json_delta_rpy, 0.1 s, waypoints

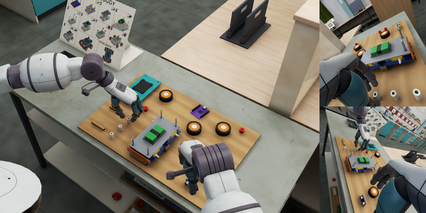R 633 -250 990, 0 0 -100, 71 70 0, 85, tips 21 6 153, 34 110 155, 9 111 155. L 801 156 830, 2 -4 -100, -44 90 -5, 25, tips 22 -36 153, 34 -81 155, 9 -80 155. Base. Camera 111 -545 1905, 54 42 -72, 61 -79 0

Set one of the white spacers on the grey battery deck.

{"right": {"position": {"x": 0.6, "y": 0.8, "z": -0.8}, "rotation": {"roll": 0.1, "pitch": 0.3, "yaw": -0.5}, "thumb": {"thumb_x": 0.1, "thumb_y": 0.2, "thumb_z": 0.0}, "index": {"index_x": 0.0, "index_y": 0.7, "index_z": 0.0}, "middle": {"middle_x": 0.0, "middle_y": -0.2, "middle_z": 0.0}}, "left": {"position": {"x": 0.1, "y": 0.1, "z": -23.6}, "rotation": {"roll": 0.1, "pitch": -0.1, "yaw": 0.3}, "grip": 0.22, "thumb": {"thumb_x": -0.2, "thumb_y": -0.1, "thumb_z": 0.0}, "index": {"index_x": 0.1, "index_y": 0.3, "index_z": -0.4}, "middle": {"middle_x": 0.0, "middle_y": -0.2, "middle_z": -0.3}}, "base": {"forward": 0.1, "left": -0.4, "turn_left": 0.0}}
